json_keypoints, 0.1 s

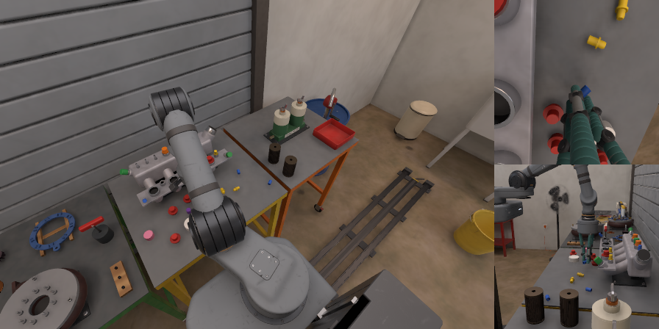R 549 -44 888, -1 -7 -100, -61 -79 6, 17. Base. Camera 3 121 1710, 52 -40 -76, -61 -79 0
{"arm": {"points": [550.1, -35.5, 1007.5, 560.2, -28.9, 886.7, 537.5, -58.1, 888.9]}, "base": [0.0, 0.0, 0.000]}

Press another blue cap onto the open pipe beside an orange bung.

{"arm": {"points": [536.6, -28.8, 1038.8, 560.2, -29.1, 920.8, 546.7, -43.8, 919.8]}}
